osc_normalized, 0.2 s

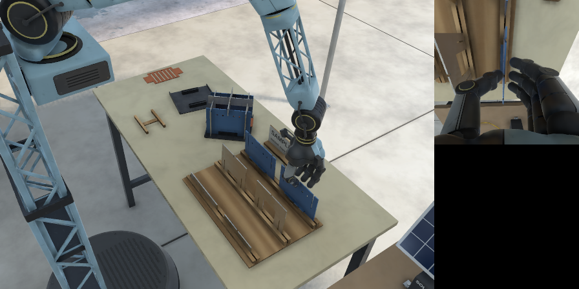R 606 -445 995, 8 0 -100, 100 -4 8, 10, tips 0 -19 176, 30 14 178, 0 14 178, -30 14 178. Camera -106 -1020 1940, 41 61 -67, 83 -56 0

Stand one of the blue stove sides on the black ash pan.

[0.000, 0.001, -0.077, 0.000, 0.000, 0.000, 1.00, 0.000, 0.013, 0.000, 0.000, -0.026, 0.001, 0.000, -0.026, 0.001, 0.000, -0.026, 0.001]
